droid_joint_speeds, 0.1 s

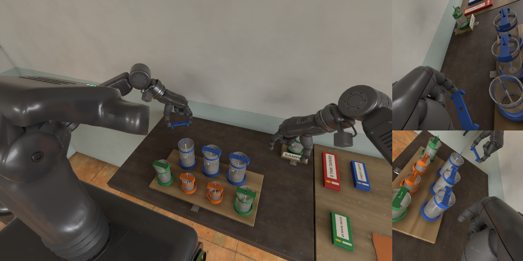R joints 119 66 -100 97 129 -76 -49, 439 -272 202, 0 -1 -100, 18 98 -1, 52, tips 15 1 124, 15 92 125, 6 44 74, -10 40 66, -21 39 60. L joints 90 45 -69 100 96 -71 -1, 492 112 169, -7 -5 -100, -55 84 0, 43, tips 15 -7 125, 15 -85 125, 6 -44 64, -10 -42 58, -22 -41 53. Torso joints 252. Base. Camera -5 -198 652, 66 32 -68, 39 -92 -6

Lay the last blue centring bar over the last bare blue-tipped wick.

[0.00, 0.00, 0.00, 0.00, 0.00, 0.00, 0.00, 0.46, 0.000, 0.000, 0.000, 0.000, 0.000, 0.000, 0.000, 0.000, 0.000, 0.000, 0.000, 0.000, 0.000, 0.000, 0.000, 0.02, -0.15, 0.14, -0.03, 0.36, -0.22, -0.53, 0.71, 0.000, 0.000, 0.000, 0.000, 0.000, 0.000, 0.000, 0.000, 0.000, 0.000, 0.000, 0.000, 0.000, 0.000, 0.000, 0.000, 0.000, 0.000, 0.00]
